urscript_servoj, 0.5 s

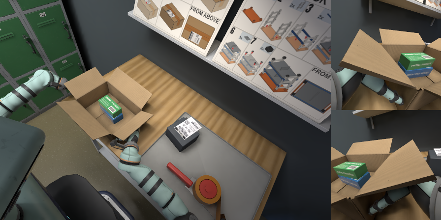R joints 57 28 -68 114 25 -67 140, 435 117 52, 3 79 -61, 100 -3 0, 81, tips 13 -10 103, 17 90 103, 3 89 106. L joints 0 56 16 93 129 -72 21, 441 404 54, 0 -79 -62, -100 1 0, 81, tips 13 11 103, 16 -90 104, 3 -90 105. Torso joints 212. Base. Camera 214 -205 793, 50 30 -82, 64 -76 11
servoj([0.9908, 0.4891, -1.1877, 1.9979, 0.4308, -1.1737, 2.4482]) # right
rq_move(0) # right
set_thumb([0.013, -0.010, 0.103]) # right
set_index([0.017, 0.090, 0.103]) # right
set_middle([0.003, 0.089, 0.106]) # right
servoj([0.0026, 0.9845, 0.2767, 1.6281, 2.2509, -1.2618, 0.3617]) # left
rq_move(0) # left
set_thumb([0.013, 0.011, 0.103]) # left
set_index([0.016, -0.090, 0.104]) # left
set_middle([0.003, -0.090, 0.105]) # left
set_torso([0.212])
set_base([0.000, 0.000, 0.0000])

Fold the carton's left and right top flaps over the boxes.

servoj([1.0118, 0.5154, -1.1886, 2.0026, 0.4591, -1.1399, 2.4245]) # right
set_thumb([0.013, -0.010, 0.104]) # right
set_index([0.020, 0.080, 0.107]) # right
set_middle([0.004, 0.089, 0.106]) # right
servoj([-0.0133, 0.9866, 0.2858, 1.6450, 2.2492, -1.2540, 0.3686]) # left
set_thumb([0.014, 0.011, 0.103]) # left
set_index([0.021, -0.085, 0.106]) # left
set_middle([0.003, -0.089, 0.105]) # left
set_base([0.000, 0.000, -0.0002])
